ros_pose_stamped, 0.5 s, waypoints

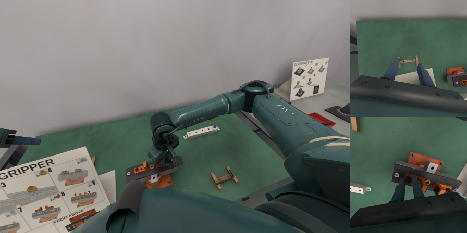R 341 -53 968, 1 1 -100, -50 87 0, 19. L 467 376 1104, 47 -15 -87, -30 -95 1, 48. Base. Head -17 43. Camera 109 -24 1426, 70 -22 -68, -29 -96 0
right_pose: {position: {x: 0.3407, y: -0.0534, z: 0.9682}, orientation: {x: -0.260, y: 0.966, z: 0.003, w: 0.005}}
right_gripper: {position: 0.0192}
left_pose: {position: {x: 0.4668, y: 0.3757, z: 1.1039}, orientation: {x: 0.956, y: -0.144, z: 0.251, w: 0.042}}
left_gripper: {position: 0.0476}
base: {forward: 0.0000, left: 0.0000, turn_left: 0.000}
head: {pan: -0.299, tilt: 0.749}

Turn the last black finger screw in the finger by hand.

right_pose: {position: {x: 0.3410, y: -0.0529, z: 0.9686}, orientation: {x: -0.403, y: 0.915, z: 0.000, w: 0.002}}
right_gripper: {position: 0.0002}
left_pose: {position: {x: 0.4670, y: 0.3754, z: 1.1039}, orientation: {x: 0.956, y: -0.144, z: 0.251, w: 0.042}}
base: {forward: 0.0000, left: 0.0001, turn_left: 0.000}
